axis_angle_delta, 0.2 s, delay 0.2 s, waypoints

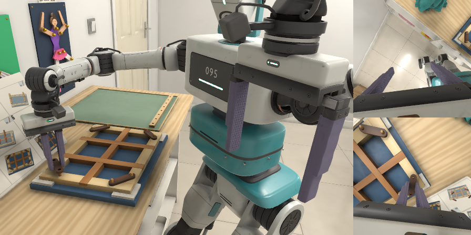R 523 -226 64, 0 0 -100, 100 8 0, 21. L 300 322 313, 0 0 -100, 0 -100 0, 128. Base. Camera 597 536 537, -49 -77 -41, -85 53 3

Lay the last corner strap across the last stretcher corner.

right position: 0.0 0.0 -1.1; gripper: 0.0
left position: 0.0 0.0 0.0
base: 0.0 0.0 0.0
